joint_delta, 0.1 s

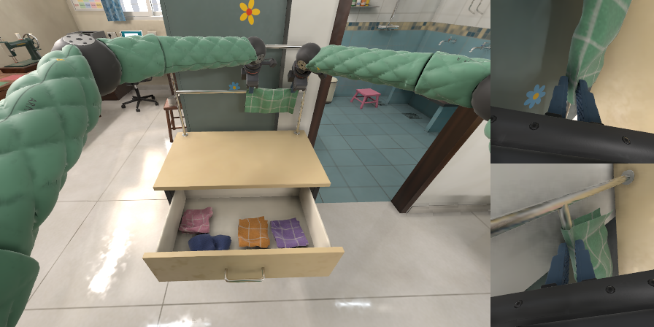R joints 101 36 -101 79 -111 57 -40, 1070 -220 1045, 66 3 -75, -75 -2 -66, 11. L joints 103 13 -104 66 77 -66 -30, 1067 -27 1045, 55 2 -83, -83 -2 -56, 14. Torso joints 592. Base. Head 0 39. Camera 151 -2 1361, 77 0 -64, 0 -100 0

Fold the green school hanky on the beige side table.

R500501500501500500501497 L500500500501500500500498 B500500500
